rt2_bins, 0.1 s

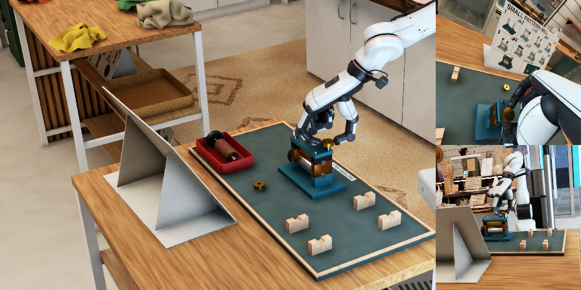R 536 156 133, 0 1 -100, 98 -21 0, 15, tips 21 41 154, 25 91 156, 9 64 89, -14 60 80, -32 60 72. Camera 970 1722 994, -9 -88 -46, -99 14 -8

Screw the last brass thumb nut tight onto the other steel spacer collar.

0 132 127 138 128 128 133 218 129 127 128 128 130 128 128 126 131 128 129 132 129 126 132
